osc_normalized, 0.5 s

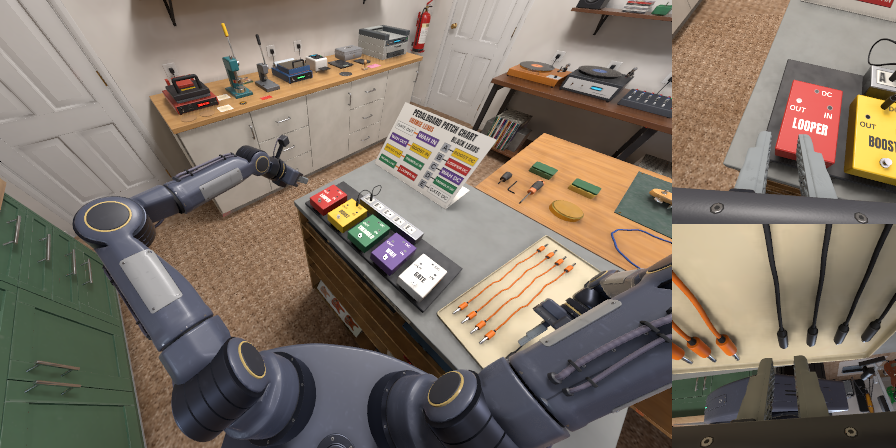R 236 -458 56, -43 56 -71, -80 -60 0, 17. L 667 209 179, 60 -38 -71, -54 -84 0, 22. Base. Camera 50 9 687, 64 8 -77, 12 -99 0

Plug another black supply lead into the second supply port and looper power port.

[-0.084, 0.110, -0.181, 0.000, 0.000, 0.000, 0.69, 0.000, 0.000, 0.000, 0.000, 0.000, 0.000, 0.60, 0.000, 0.000, 0.000]
